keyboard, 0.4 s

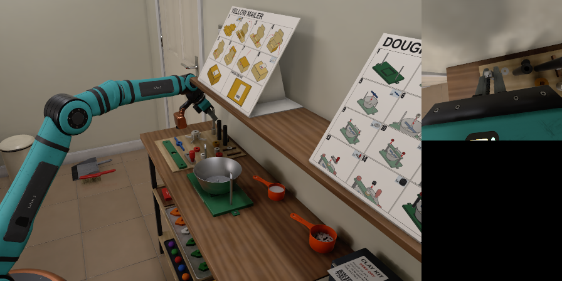R 1 628 1489, 53 82 23, 40 0 -92, 10. Base. Camera 722, -1 45 89, 100 2 0

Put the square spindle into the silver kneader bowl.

> a2 r21 s1 x9
